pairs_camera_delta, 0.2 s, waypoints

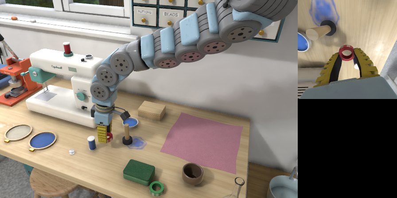R -168 143 895, -9 83 55, -14 54 -83, 36. Base. Camera 651, 0 -84 -54

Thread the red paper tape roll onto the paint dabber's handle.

position x=+5 y=-44 z=-26 rotation rx=-0.5 ry=-0.6 rz=-0.6 grip=-9 | base forward=+0 left=+0 turn_left=-0.1
